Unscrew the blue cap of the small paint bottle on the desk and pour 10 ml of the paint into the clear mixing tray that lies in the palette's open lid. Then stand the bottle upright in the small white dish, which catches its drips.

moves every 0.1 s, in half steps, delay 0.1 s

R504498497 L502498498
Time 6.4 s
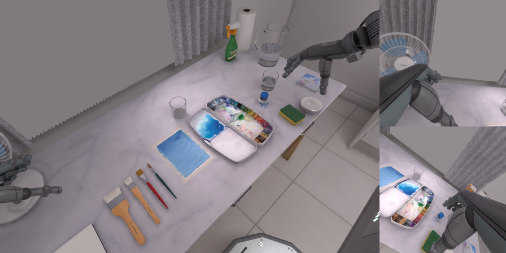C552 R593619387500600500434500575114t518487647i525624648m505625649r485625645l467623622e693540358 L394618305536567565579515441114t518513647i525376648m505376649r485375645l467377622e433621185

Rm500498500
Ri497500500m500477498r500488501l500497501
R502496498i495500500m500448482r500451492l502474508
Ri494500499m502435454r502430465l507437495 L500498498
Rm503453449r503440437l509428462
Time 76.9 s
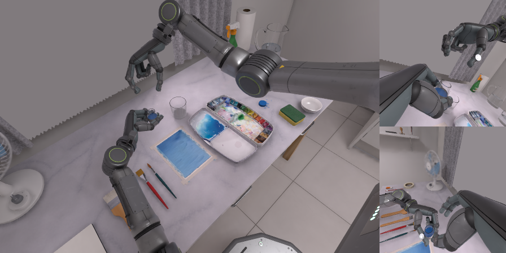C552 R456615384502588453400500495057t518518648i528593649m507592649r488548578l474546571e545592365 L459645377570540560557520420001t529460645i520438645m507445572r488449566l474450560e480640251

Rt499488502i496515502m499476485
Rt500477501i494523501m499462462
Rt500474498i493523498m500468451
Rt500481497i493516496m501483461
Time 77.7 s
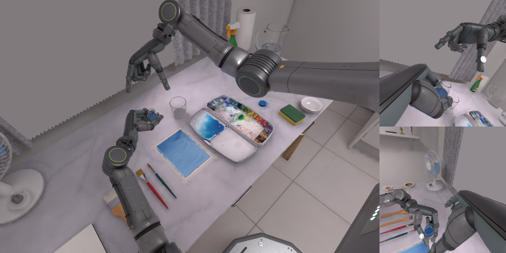C552 R456615384502588453400500495084t518487647i518625647m507552590r488548578l474546571e545592365 L460645377570540560557520420001t529460645i520438645m507445572r488449566l474450560e480640251

Rt500501500i500494502
R501500496t500504501i500491502
R501502494t500507501i500489501
R501506492t500509501i500489500
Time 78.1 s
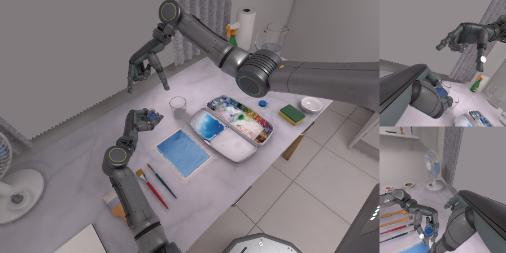C552 R456615384502588453400500495075t518491648i518615650m507552588r488548578l474546571e545592365 L460645377570540560557520420001t529460645i520438645m507445572r488449566l474450560e480640251

R501506490t500511500i500490499
R501508490t500511500i500490500
R503510490t500511500i500490500
R503510490t500511500i500490500
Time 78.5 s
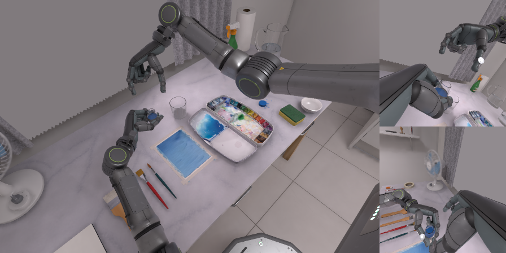C552 R456617383502588453400500495055t518504648i518602649m507552588r488548578l474546571e545594364 L459645377570540560557520420001t529460645i520438645m507445572r488449566l474450560e480640251

R503512490t500511500i500489500
R503512490t500511500i500489500
R503512490t500510500i500490500
R503510490502498498500t500510500i500495500
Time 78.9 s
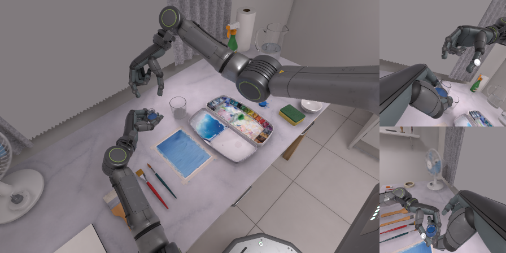C552 R456619382502588453400500495035t518518648i518589649m507552588r488548578l474546571e546596363 L459645377570540560557520420001t529460645i520438645m507445572r488449566l474450560e480640251

R503510490t500499500
R503510490t500503499i500494499m500500499r500500499l501500499
R503512490500500500500t500501500i500498500m500500501r499500500l501500500
R503512490t500505500m500500501
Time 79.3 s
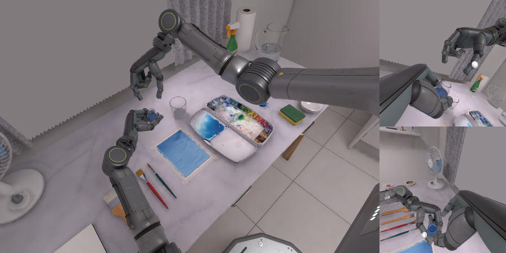C552 R456621380503589454400501494028t518522648i518584649m507551588r488548578l475546570e546597362 L459645377570540560557520420001t529460645i520438645m507445572r488449566l474450560e480640251

R502512488t500504500r500500501
R502514488t500504499i500496499m500500499r501500500
R502514488t499500500i499500500m500501500
R503514490t500501500i500499500
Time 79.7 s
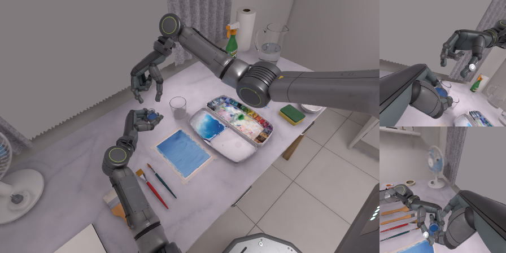C552 R456624379503588454400501494024t518526647i518583649m507551588r489548578l475546571e546599361 L459645377570540560557520420001t529460645i520438645m507445572r488449566l474450560e480640251

R503514490t500505500i500495500m500500499r499500499l500500499
R503514490t500501500i500501500m500500499
R503516490m500500501r500500501l500500501
R502516488m500500501r500500501l500500501
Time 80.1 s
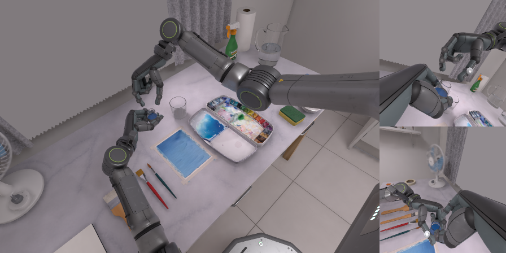C552 R456626378503589454400501495023t518527648i518584649m507552587r488548578l475546570e546601360 L459645377570540560557520420001t529460645i520438645m507445572r488449566l474450560e480640251

R502516488i500501500
R502516488
R500514488
R502516488
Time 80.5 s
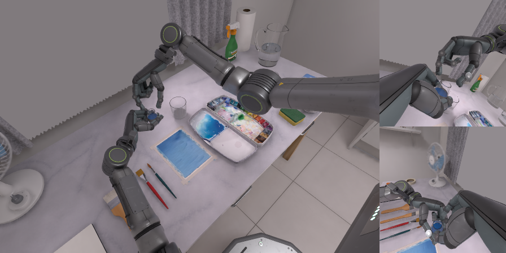C552 R456629376503589454400501495024t518526648i518585649m507552588r488548579l474546571e547604358 L459645377570540560557520420001t529460645i520438645m507445572r488449566l474450560e480640251

R502516488
R503516490
R503514490
R503510492 Lt494470487i504522488
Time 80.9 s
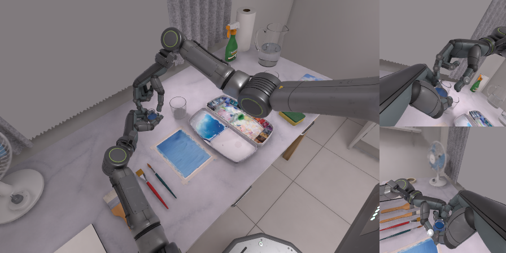C552 R456632375503589454400501495024t518526648i519584649m507552588r488548579l474546571e547606357 L459645377570540560557520420001t529460645i520438645m507445572r488449566l474450560e479640251

R503508492i499501500 Lt495465484i505526485
Lt496460481i506530481
R501502496 Lt497458478i506532479
Ri499502500
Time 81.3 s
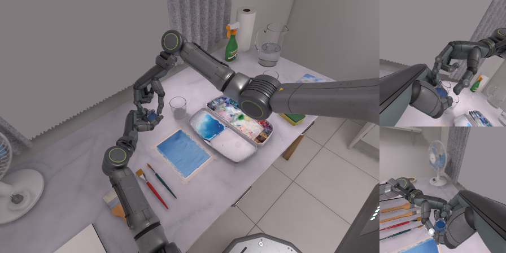C552 R456633374503589454400500495023t518526648i518584649m507552588r488548579l474546571e547607356 L459645377570539560557519420000t529460645i521439645m507445572r488449566l474450560e479640251

Rt500502500i499499500
Rt500504500i499497500
Ri500497500
Rt500504500i500497500
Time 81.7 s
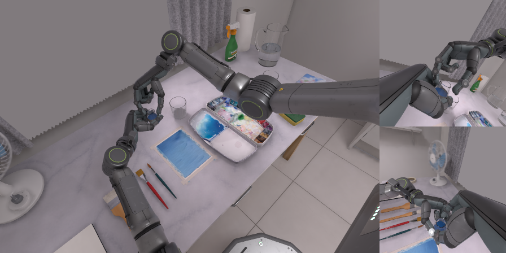C552 R456633374503589454400500495019t518530648i518582649m507551588r488548579l474546571e547607356 L459645377570539560557520420000t530460645i521439645m507445572r488449566l474450560e479640251

Rt500503500i500496500
Rt500503500
Rt500503500i500496500 Lt495462482i505528483m500501502
Rt500503500i500501500 Lt494468487i504522488
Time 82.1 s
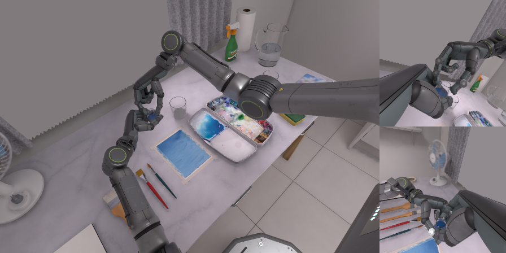C552 R456634374503589454400501495015t518533648i518579649m507551588r488548579l474546571e547607356 L460645377570539560557520420000t530460645i521439645m507445572r488449566l474450560e480640251

Rt500500501 Lt494471489i504520490
Rt500503499i500496499r500500499l501500499 Li503520490
Rt501508498i501490498m500500497r500500497l501500497 Lt494470488
Rt501513497i502486497m500500496r500500496
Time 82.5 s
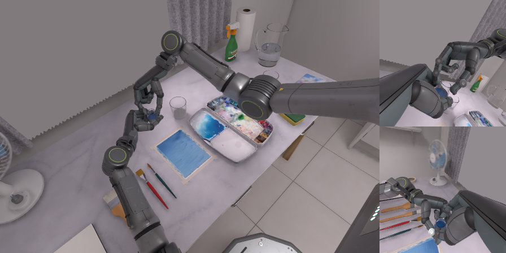C552 R456634374503589454400501495013t518534648i518578649m507551587r488548578l475546570e547607356 L459645377570540560557520420001t529461646i521438645m507445572r488449566l474450560e479640251

Rt501512497l501500497
Rt501513497m500500496r500500497l501501497
Ri501488497m500500496r500500497l501501497
Rm500500496r500500497l500501497
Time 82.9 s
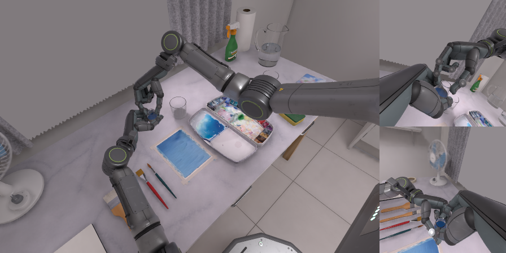C552 R456634374503589454400501494012t518534648i519577649m508552582r488548573l475547566e547607356 L460645377570540560557520420001t528460646i521438645m507445572r488449566l474450560e480640251

Rm500500496r500501497l500500497
Rm500500496r500501497l500500497
Lt497473490i503519491
Rm500501497r500501497l500501498 Lt498488496i501509496m500500501
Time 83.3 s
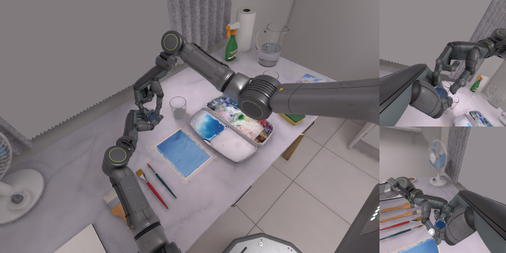C552 R456634374503589454400501494012t518534648i518577649m508552577r489548570l475547563e547607356 L459645377570540560557520420001t529460646i521438645m507445572r488449566l474450560e479640251

Lt499500500i501500500
Lt500501500i501500500m500500501
Rm500501499r499502499l500501499 Li501500500
Lt499500499i500500499
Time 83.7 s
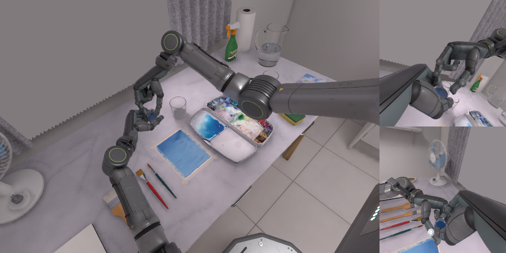C552 R456634374503589454400501494013t518534648i518577649m508553575r488549568l474549561e547607356 L459645377570540560557520420005t529463646i521436646m507445572r488449566l474450560e479640251

Lt498501500i500497500m500501502r500501501l500501501
Lt496506501i499491501m500501503r500501502l500501502
Lt492512502i498481503m500503509r500504504l501502506
Lt490516502i498480503m500503512r500502507l501501504
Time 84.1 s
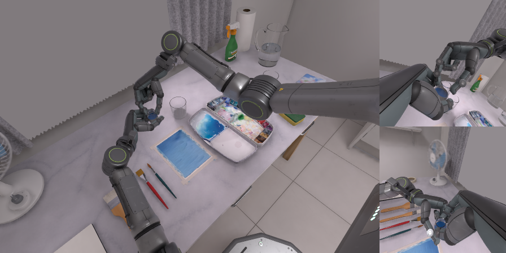C552 R456634374503589454400501495013t518534648i518577649m508554575r488551567l474549561e547607356 L459645377570540560557520420014t525469647i520427647m507446576r488450568l474451562e479640251

Lt493514501i498482502m500502514r500501505l501503504
Li498489500m500499511r500500503l501502504
Li499494500m500499510r500500502
Li499497500m500499507r500500502
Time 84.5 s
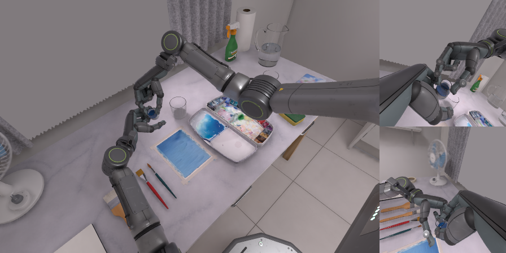C552 R456634374503589454400501495013t518534648i518576649m508554575r488551567l474549561e547607356 L459645377570540560557520420036t519482648i518408649m507448591r488452574l475454568e479640251

Lr500500502l500500502
Li500499500m500499502r500500502
Lr500500503l500500502
L502498498m500500499l500499501
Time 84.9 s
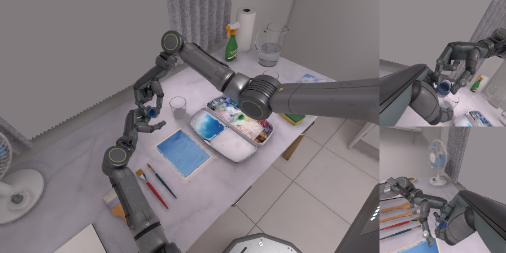C552 R456634374503589454400501495013t518534648i518576649m508554575r488551567l474549561e547607356 L459645377570540560557520420038t518483648i518406649m507447595r489452577l474454570e479640251

L501498496m500501498
L499498494m500501497
L499496490m500500498
L496496488m500501499
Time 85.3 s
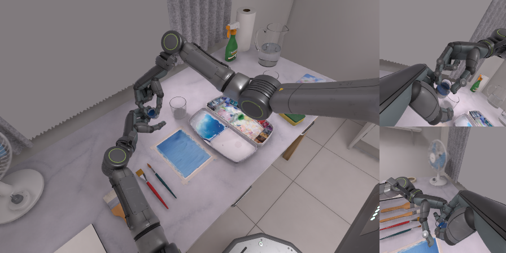C552 R456633374503589454400501495013t518534648i518576649m508554575r488551567l474549561e547607356 L459645377570540560557520420038t518483648i518406649m507448592r489452578l474453570e479641251

L496496486m500501498
L494498487
L492498487m499500497
L488498488m500499498
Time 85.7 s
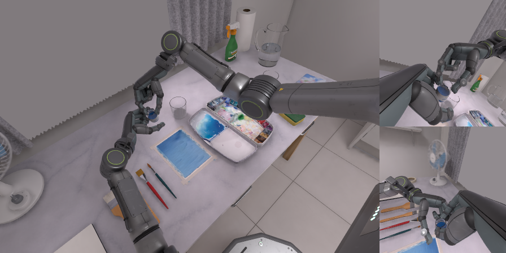C552 R456634374503589454400501495013t518534648i518576649m508554575r488551567l474549561e547607356 L458645375570540560557520420037t518483648i518406649m507449590r489452578l474453570e479641250

L486498486
L479498481
Rt499513497r500501499l500501500 L474498475
L468498470
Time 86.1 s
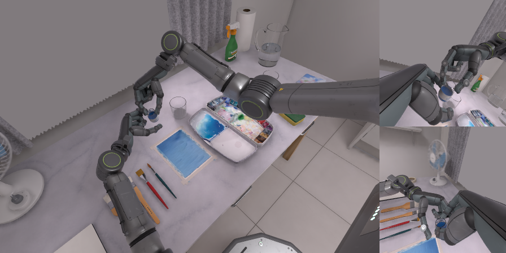C552 R456634374503588454400501495013t518534648i518577649m508554575r488551567l474549561e547607356 L455645372570540560557520420038t518483648i518406649m507448588r489452578l474453570e476641247

L463498465
L463498465
L465498469
L475498477
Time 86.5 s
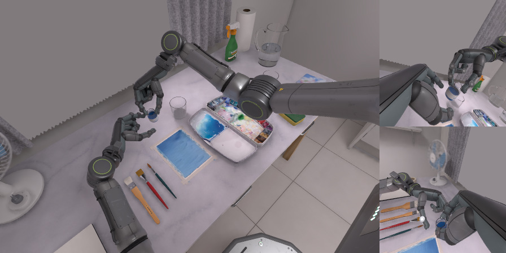C552 R456634374503589454400501495013t517534648i518577649m508554575r488551567l474550561e547607356 L449645367570540560557520420038t518483648i518406649m507448588r489452578l474453570e472641243

Rt502512496i502487496
L497498492
hold
hold
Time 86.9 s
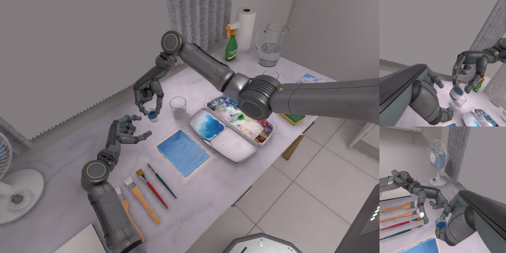C552 R456634374503589454400501495013t517534647i518576649m508554575r488551567l474550561e547607356 L447645365570540560557520420038t518483648i518406649m507448588r489452578l474453570e471641242

hold
L492494485
L482490470496498501500
R494502501498504500500 L466484444494496501500
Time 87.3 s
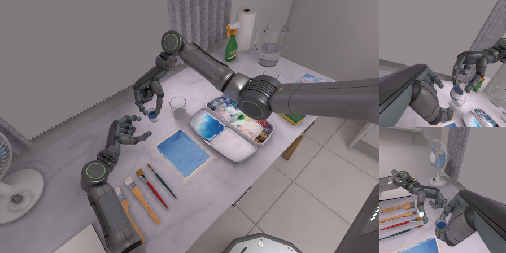C552 R456634374503589454400501495013t517534647i518576649m508554575r488551567l474550561e547607356 L446645364570540560557519420038t518483648i518406649m507448588r489452578l474453570e470642241

R482508505496510503500 L453480422490496501500
R465518509494520503500 L440478401488496502500
R451528513492530503500 L434474392486496502500
R444536516491538505500 L429472387486494502500
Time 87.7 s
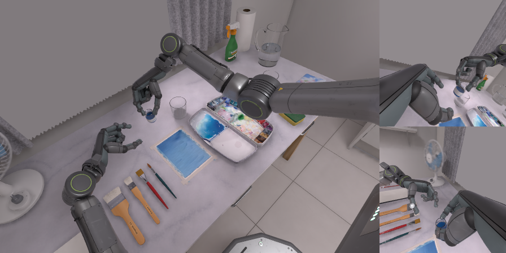C552 R451636375498587451400500503013t517534647i518576649m508554575r488551567l474550561e546606356 L437642350567544559559515421038t518483648i518406649m507448588r489452578l474453570e463643229

R444542518489544506500 L429472387484494500500
R454554515489546506500 L429472385484494500500
R467570513487548506500 L429472387484494500500
R481590507487548508500 L429472387486496502500
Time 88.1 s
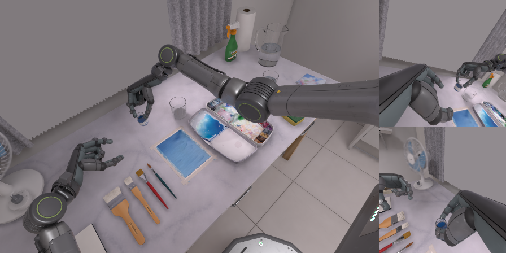C552 R442644378484583447404499527013t517534647i518576649m508554575r488551567l474550561e545608353 L425638331565550558563508422038t518483648i518406649m507448588r489452578l474453570e453640213

R492604503487548508500 L431474386486496502500
R500604500489544506500 L434474392486496502500
R506594499491542505500 L437476398486494502500
R508574499491538505500 L450478418490496501500
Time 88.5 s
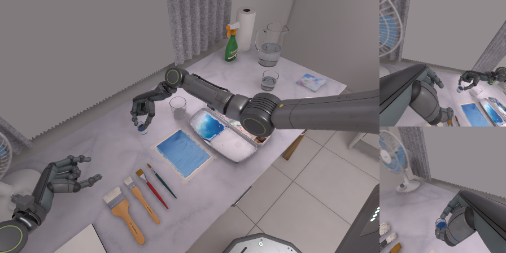C552 R440660378469579447413499549013t517534647i518576649m508554575r488551567l474550561e550618346 L414634313563555555565503424038t518483648i518406649m507448588r489452578l474453570e443633196

R508556499491534505500 L463482439492498501500
R506538499494524503500 L481490464
R504526499 L492494483
R504518497
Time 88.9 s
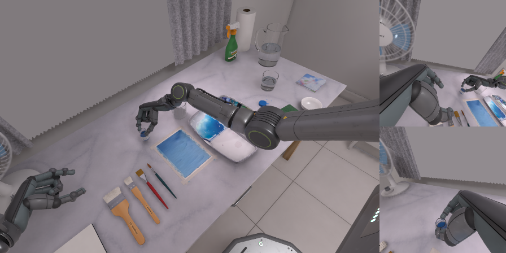C552 R440668378459576449422500562013t517534647i518576649m508554575r488551567l474550561e553625341 L409633305562557554566501424038t518483648i518406649m507448588r489452578l474453570e439628189

R504514497
R504508499
hold
Rt502513497i501489497
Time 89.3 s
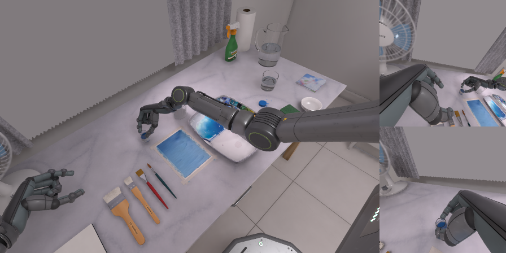C552 R440670378459576449422500563013t517534647i518576649m508554575r488551567l474550561e553625341 L409633305562557554565500424038t518483648i518406649m507448588r489452578l474453570e439628189

hold
hold
hold
hold
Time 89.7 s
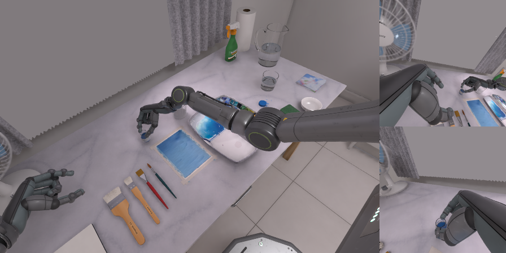C552 R440670378459576450422500563013t518534648i518576649m508554575r488551567l474550561e553625341 L409633305562557554565500424038t518483648i518406649m507448588r489452578l474453570e439628189

L504498501
R506496499
hold
hold
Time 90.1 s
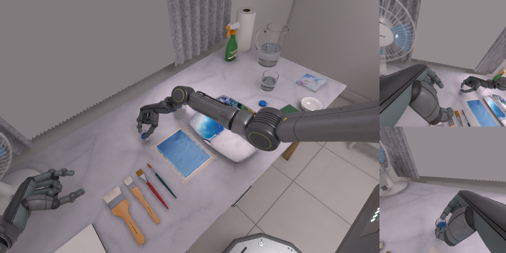C552 R440670378459576450422500563013t518534648i518576649m508554575r488551567l474550561e553625341 L409633305562557554565500424038t518483648i518406649m507448588r489452578l474453570e439628189

L504496499
hold
hold
R502498500
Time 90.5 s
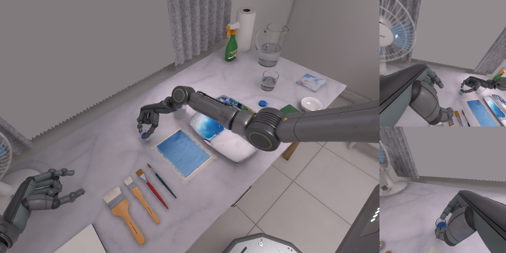C552 R440670378459576450422500563013t518534648i518576649m508554575r488551567l474550561e553625341 L409633305562557554565500424038t518483648i518406649m507448588r489452578l474453570e439628189

R502500500t501509498i502491498
Rt500503499i500497499
Rt500499500i500501500
hold
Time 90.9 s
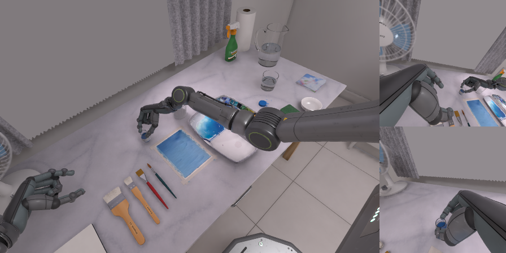C552 R440671378459576450422500563015t518533648i518577649m508554575r488551567l474550561e553625341 L409633305562557554565500424038t518483648i518406649m507448588r489452578l474453570e439628189

Rt500499500i500501500
hold
Rt500497500i500503500
Rt500494500i500507500m500499503r500498503l501498502
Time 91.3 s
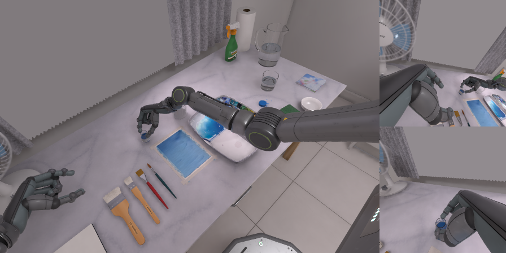C552 R440671378459576450422500563017t518531648i518579649m508554575r488551567l474550561e553625341 L409633305562557554565500424038t518483648i518406649m507448588r489452578l474453570e439628189

Rt500490500i500510500m500497505r500497504l500498503
Ri500508500m500498509r500498508l501497507
Ri500505500m500499509r500499506l500499505
Rm500501507l501500503
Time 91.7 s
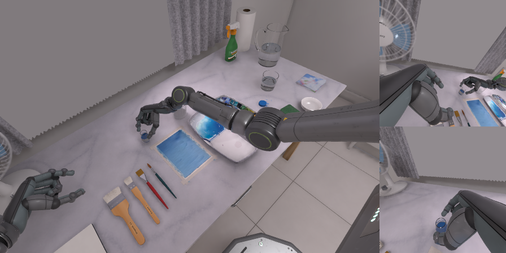C552 R440671378459576450422500563030t518522648i518589649m508551584r488549574l474547567e553625341 L409633305562557554565500424038t518483648i518406649m507448588r489452578l474453570e439628189

Rm500501504r500500502l501500502
Rm500501502r500500502l501500502
Rr500500502
Rr500500502l500500502
Rm500500501
Rr500499502
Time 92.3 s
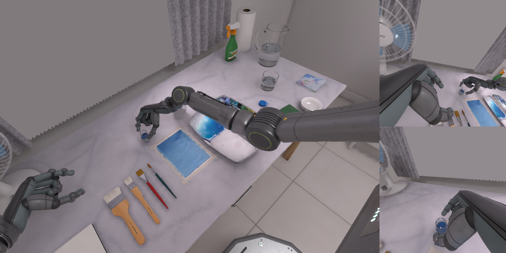C552 R440671378459576450422500563032t518521648i518590649m508552588r488548578l474547570e553625341 L409632305562557554565500424038t518483648i518406649m507448588r489452578l474453570e439628189

Rr500499501l501499501
R504502497502500500500
R504510497505500495500
R504518497509500493500
R504522497513500490500
R504520497511500492500
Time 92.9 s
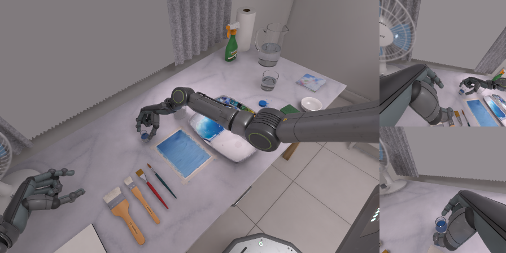C552 R440673378461579452422500563032t518521648i518590649m508552588r488548579l475546571e552625340 L409632305562557554565500424038t518483648i518406649m507448588r489452578l474453570e439628189

hold
hold
hold
Rt500503500i500497500
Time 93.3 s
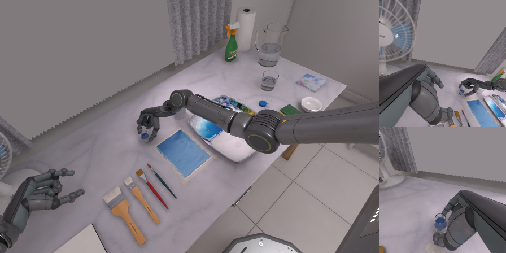C552 R441675378463582455422499563032t518521648i518590649m508552588r488548579l475546571e552625339 L409632305562557554565500424038t518483648i518406649m507448588r489452578l474453570e439628189

Rt500504500i500496500
Rt500504500i500496500
Rt500504500i500496500
Ri500496500
Rt500503500i500496500
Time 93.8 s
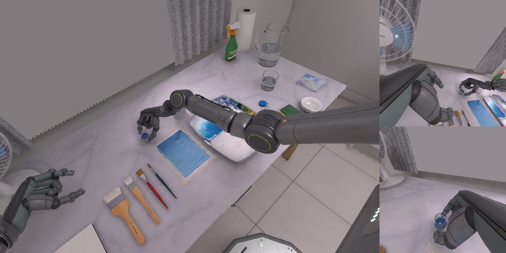C552 R441675378463582455422499563025t518526648i518585649m508552588r488548579l475546571e552625339 L409633305562557554565500424038t518483648i518406649m507448588r489452578l474453570e439628189

Rt500503500i500496500
Rt500503500i500496500
Rt500504500i500495500
Ri500496499
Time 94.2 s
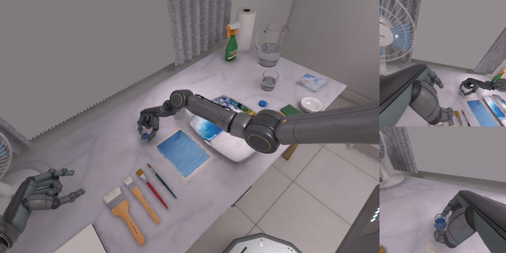C552 R441675378463582455422499563020t518528648i518581649m508552588r488548579l475546571e552625339 L409632305562557554565500424038t518483648i518406649m507448588r489452578l474453570e439628189

Rt501512498i502488497m500500497r500501497l500501498
Rt502521494i503480493m500500496r500500496l501500497
Rt502523493i503478493
Rt502524493i503477493m500500496r500500496l501501497
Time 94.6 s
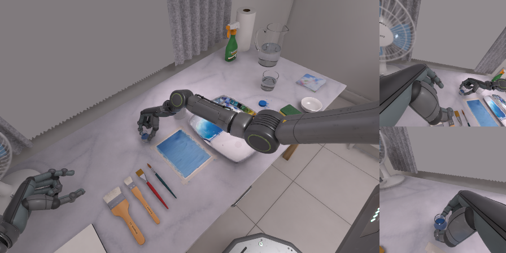C552 R441675378463582455422499563018t518530648i519579649m508552585r488548576l475546569e552625339 L409633305562557554565500424038t518483648i518406649m507448588r489452578l474453570e439628189

Rm500500496l501501497
Rr500500497
Rm500500496r500501497l500500497
hold
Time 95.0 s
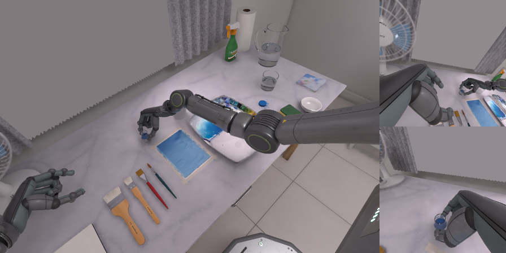C552 R441675378463582455422499563018t518530648i518579649m508552581r488548572l476547565e552625339 L409632305562557554565500424038t518483648i518406649m507448588r489452578l474453570e439628189

R502494500m500500496r500501497l500500497
R502482500m500500497r500501497l500501498
R504464499
R517442504502496498500m500501498r499501498l500501499
